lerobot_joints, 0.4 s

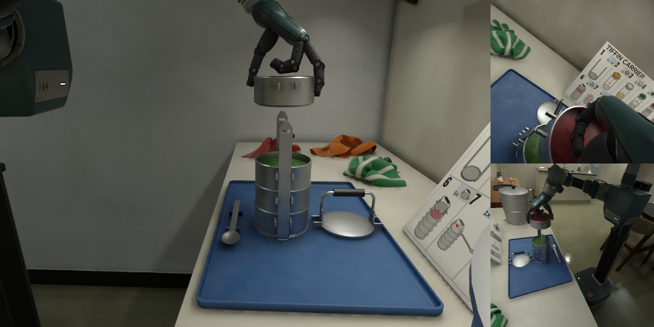R joints 102 36 -85 104 73 -93 77, 552 -61 292, -14 3 -99, 97 -18 -14, 64, tips 7 -6 123, 19 31 85, 3 116 124, -15 113 119, -18 33 81. Torso joints 689. Camera 432 -657 325, 8 95 -30, 100 -9 -1
{"j1.pos": 101.5, "j2.pos": 36.0, "j3.pos": -85.2, "j4.pos": 104.1, "j5.pos": 73.4, "j6.pos": -92.6, "j7.pos": 77.3, "grip.pos": 67, "thumb_x.pos": 7.1, "thumb_y.pos": -6.1, "thumb_z.pos": 122.9, "index_x.pos": 19.5, "index_y.pos": 30.6, "index_z.pos": 85.4, "middle_x.pos": 3.0, "middle_y.pos": 115.5, "middle_z.pos": 123.8, "ring_x.pos": -15.1, "ring_y.pos": 113.0, "ring_z.pos": 118.7, "little_x.pos": -17.8, "little_y.pos": 33.4, "little_z.pos": 80.6, "t1.pos": 689.0}

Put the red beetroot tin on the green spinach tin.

{"j1.pos": 98.9, "j2.pos": 36.5, "j3.pos": -86.3, "j4.pos": 105.3, "j5.pos": 70.4, "j6.pos": -90.8, "j7.pos": 79.6, "grip.pos": 51, "thumb_x.pos": 3.7, "thumb_y.pos": 21.9, "thumb_z.pos": 123.7, "index_x.pos": 19.4, "index_y.pos": 30.6, "index_z.pos": 85.9, "middle_x.pos": 3.8, "middle_y.pos": 98.5, "middle_z.pos": 127.1, "ring_x.pos": -13.0, "ring_y.pos": 97.9, "ring_z.pos": 122.6, "little_x.pos": -17.1, "little_y.pos": 33.4, "little_z.pos": 81.4, "t1.pos": 689.1}
